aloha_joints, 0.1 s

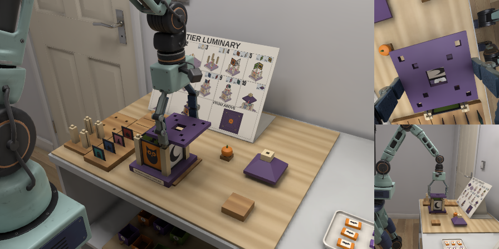R joints -8 22 -13 117 2 41 -95, 452 -45 965, 0 -7 -100, -100 1 0, 119. Torso joints 389. Base. Camera -156 -507 1447, 69 50 -53, 57 -82 -3
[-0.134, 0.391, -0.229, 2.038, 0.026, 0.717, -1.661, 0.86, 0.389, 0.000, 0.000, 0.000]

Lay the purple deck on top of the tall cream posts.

[-0.174, 0.399, -0.179, 2.014, 0.067, 0.738, -1.613, 0.77, 0.389, 0.000, 0.000, 0.000]
